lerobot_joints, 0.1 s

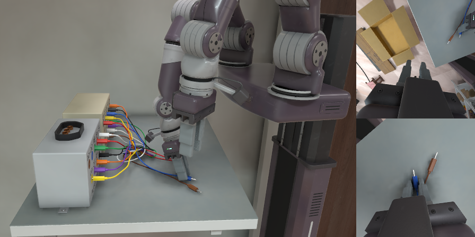R joints -34 44 52 71 40 26 -151, 303 51 18, -26 17 -95, 54 84 0, 19. L joints 23 18 18 116 6 28 -75, 370 308 236, 3 -4 -100, -72 -69 0, 25. Torso joints 857. Base. Camera 561 895 524, -25 -91 -34, -97 25 4
{"right_j1.pos": -33.9, "right_j2.pos": 43.7, "right_j3.pos": 51.9, "right_j4.pos": 70.7, "right_j5.pos": 39.7, "right_j6.pos": 26.5, "right_j7.pos": -151.2, "right_grip.pos": 20, "left_j1.pos": 23.0, "left_j2.pos": 17.6, "left_j3.pos": 18.1, "left_j4.pos": 115.9, "left_j5.pos": 6.4, "left_j6.pos": 27.8, "left_j7.pos": -74.6, "left_grip.pos": 26, "t1.pos": 857.1, "forward.pos": 0.0, "left.pos": 0.0, "turn_left.pos": 0.0}

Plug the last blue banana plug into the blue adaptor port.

{"right_j1.pos": -33.9, "right_j2.pos": 44.5, "right_j3.pos": 51.9, "right_j4.pos": 70.1, "right_j5.pos": 39.8, "right_j6.pos": 26.4, "right_j7.pos": -151.4, "right_grip.pos": 0, "left_j1.pos": 22.9, "left_j2.pos": 17.6, "left_j3.pos": 18.0, "left_j4.pos": 115.7, "left_j5.pos": 6.3, "left_j6.pos": 27.9, "left_j7.pos": -74.6, "left_grip.pos": 26, "t1.pos": 856.5, "forward.pos": 0.0, "left.pos": 0.0, "turn_left.pos": 0.0}
